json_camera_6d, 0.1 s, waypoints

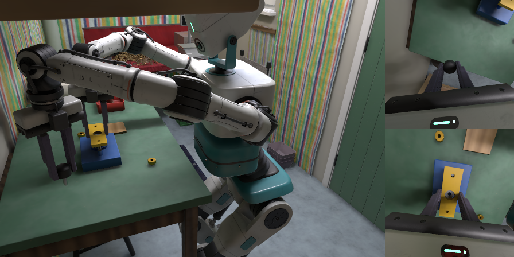R -317 13 1004, -1 89 46, 94 -15 32, 48. L -307 97 716, -2 89 46, 65 -34 68, 35. Base. Camera 561, 1 -89 -46
{"right": {"position": [-0.317, 0.013, 1.004], "rotation": [-0.354, -0.431, 0.830, 0.935, -0.152, 0.321], "gripper": 0.048}, "left": {"position": [-0.307, 0.097, 0.716], "rotation": [-0.758, -0.312, 0.573, 0.652, -0.339, 0.678], "gripper": 0.035}, "base": [0.000, 0.000, 0.000]}

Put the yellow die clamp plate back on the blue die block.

{"right": {"position": [-0.317, 0.019, 1.007], "rotation": [-0.355, -0.429, 0.831, 0.935, -0.153, 0.320], "gripper": 0.036}, "left": {"position": [-0.308, 0.097, 0.715], "rotation": [-0.761, -0.307, 0.572, 0.649, -0.342, 0.680], "gripper": 0.024}, "base": [0.000, 0.000, 0.000]}
